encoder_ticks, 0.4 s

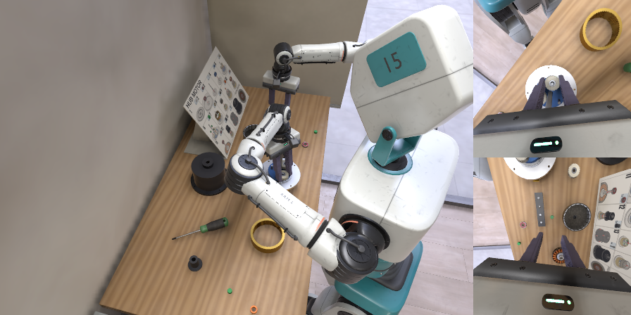R joints 107 46 -103 83 -79 91 -63, 525 -290 162, 0 0 -100, 99 15 0, 48. L joints 100 -3 -102 80 112 -86 59, 369 -66 99, -19 7 -98, 36 93 0, 36. Torso joints 377. Base. Camera 54 625 1052, 40 -52 -75, -82 -57 -4
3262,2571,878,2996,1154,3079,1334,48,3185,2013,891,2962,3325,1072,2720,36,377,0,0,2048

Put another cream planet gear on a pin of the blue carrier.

3262,2571,878,2995,1154,3079,1334,48,3182,2012,888,2961,3322,1075,2721,48,377,0,0,2048
